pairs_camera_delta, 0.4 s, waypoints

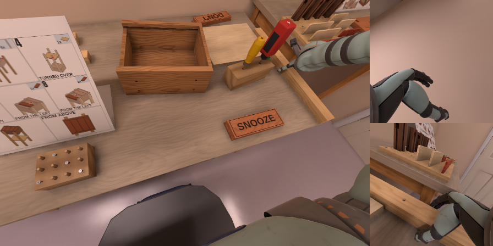R 464 -248 659, -22 0 98, 95 -24 21, 60, tips 12 3 105, 17 76 106, 3 76 106. L -371 -271 -18, -10 -35 93, -4 94 34, 64, tips 13 -1 104, 18 -78 105, 3 -78 106. Base. Head -19 47. Camera 1184, 10 -42 -90

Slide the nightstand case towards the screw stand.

R: position x=+2 y=+0 z=-5 grip=+3 thumb thumb_x=+0 thumb_y=-2 thumb_z=+0 index index_x=+0 index_y=+2 index_z=+0 middle middle_x=+1 middle_y=+3 middle_z=+0 | L: position x=+0 y=+0 z=+0 rotation rx=+0.0 ry=+0.0 rz=-0.3 grip=+1 thumb thumb_x=-1 thumb_y=+1 thumb_z=+0 middle middle_x=+0 middle_y=-1 middle_z=+0 | base forward=+0 left=+0 turn_left=+0.0
